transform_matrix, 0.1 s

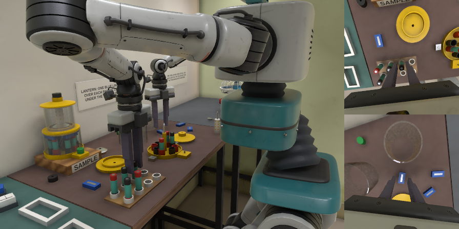R 502 -183 44, 0 0 -100, -42 -91 0, 42. L 334 230 54, 0 0 -100, 0 -100 0, 29. Base. Camera -83 740 367, 48 -84 -25, -87 -49 -2
right matrix: 0.908 -0.419 0.001 0.502 -0.419 -0.908 -0.004 -0.183 0.003 0.003 -1.000 0.044; gripper: 0.042
left matrix: 1.000 -0.002 -0.001 0.334 -0.002 -1.000 -0.003 0.230 -0.001 0.003 -1.000 0.054; gripper: 0.029
base: 0.000 0.000 0.000

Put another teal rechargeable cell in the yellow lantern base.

right matrix: 0.908 -0.420 0.002 0.502 -0.420 -0.908 -0.005 -0.183 0.003 0.003 -1.000 0.044
left matrix: 1.000 -0.002 -0.002 0.334 -0.002 -1.000 -0.006 0.230 -0.002 0.006 -1.000 0.054; gripper: 0.014
